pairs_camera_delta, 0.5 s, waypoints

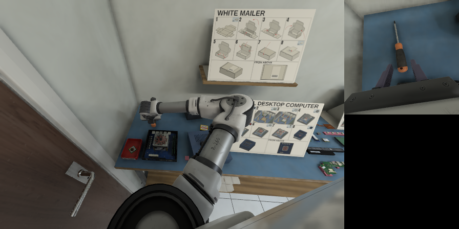R -124 31 751, -3 26 97, 100 -5 4, 48. Base. Head -16 45. Camera 622, 0 -71 -71

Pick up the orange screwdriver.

position x=-4 y=+26 z=+48 rotation rx=+0.0 ry=+0.6 rz=+0.5 | head pan=+0.1 tilt=+0.0
